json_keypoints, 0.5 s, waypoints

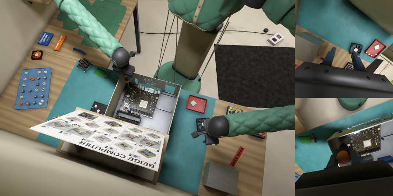R 580 -114 179, -2 -1 -100, -26 96 0, 32. L 607 423 203, 0 0 -100, -80 -60 0, 50. Base. Camera 901 297 1138, -28 -23 -93, -60 80 -1
{"right": {"points": [581.8, -112.8, 298.9, 586.7, -138.6, 178.9, 573.0, -88.5, 178.8]}, "left": {"points": [606.9, 423.5, 323.3, 578.8, 401.9, 203.4, 634.7, 444.2, 203.2]}, "base": [0.0, 0.0, 0.000]}

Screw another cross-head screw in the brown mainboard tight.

{"right": {"points": [578.5, -117.3, 296.7, 569.4, -123.7, 176.8, 584.8, -110.2, 176.6]}, "left": {"points": [606.8, 423.2, 323.4, 578.7, 401.6, 203.5, 634.6, 443.9, 203.3]}}
